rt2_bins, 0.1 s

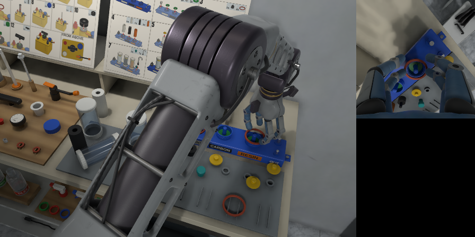R 944 -211 75, 3 -4 -100, -71 -71 0, 41, tips 18 -29 147, 18 29 146, -18 30 147, -18 -30 147. Camera 287 -162 748, 66 21 -72, 32 -95 2

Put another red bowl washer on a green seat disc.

0 128 128 127 128 128 128 170 128 128 128 128 128 128 128 128 128 128 128 128
